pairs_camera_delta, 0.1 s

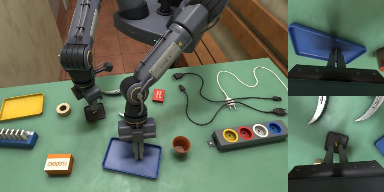R -187 32 722, -1 62 79, 64 61 -47, 15. L -17 190 642, 5 92 39, 99 -9 8, 4. Camera 1436, 2 -63 -77

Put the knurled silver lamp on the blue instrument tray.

R: position x=-1 y=+0 z=+0 rotation rx=-0.2 ry=+0.1 rz=+0.0 | L: position x=+0 y=+0 z=+1 rotation rx=+0.1 ry=+0.1 rz=-0.1 grip=-4
